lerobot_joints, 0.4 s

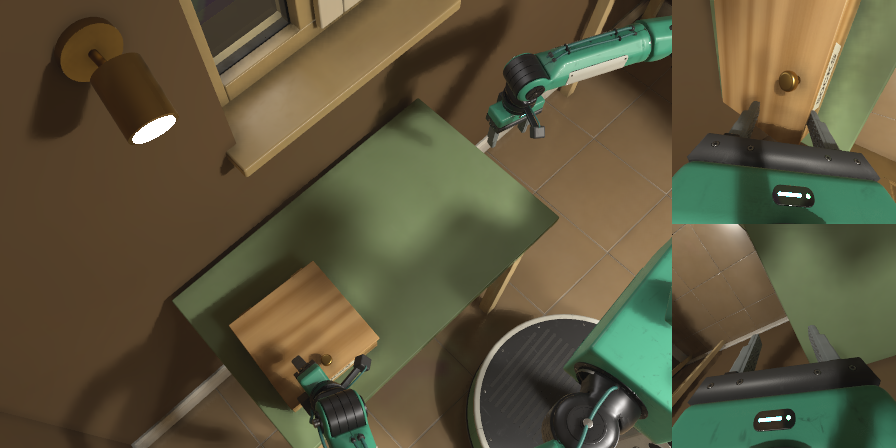R joints 104 47 -94 109 101 -92 82, 542 -206 135, 0 1 -100, 34 94 1, 70. L joints 86 97 -84 124 79 -57 112, 503 485 103, 58 -9 -81, -80 11 -59, 70. Torso joints 498. Camera 231 566 1422, 32 -25 -91, -73 -68 -7
{"right_j1.pos": 103.7, "right_j2.pos": 46.7, "right_j3.pos": -94.2, "right_j4.pos": 109.2, "right_j5.pos": 101.1, "right_j6.pos": -91.8, "right_j7.pos": 82.2, "right_grip.pos": 63, "left_j1.pos": 85.7, "left_j2.pos": 97.2, "left_j3.pos": -83.6, "left_j4.pos": 123.6, "left_j5.pos": 79.5, "left_j6.pos": -57.4, "left_j7.pos": 111.6, "left_grip.pos": 63, "t1.pos": 498.1}

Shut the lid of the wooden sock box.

{"right_j1.pos": 103.7, "right_j2.pos": 46.7, "right_j3.pos": -94.2, "right_j4.pos": 109.2, "right_j5.pos": 101.1, "right_j6.pos": -91.8, "right_j7.pos": 82.2, "right_grip.pos": 63, "left_j1.pos": 85.1, "left_j2.pos": 97.3, "left_j3.pos": -84.1, "left_j4.pos": 123.7, "left_j5.pos": 78.8, "left_j6.pos": -56.4, "left_j7.pos": 111.9, "left_grip.pos": 63, "t1.pos": 498.1}
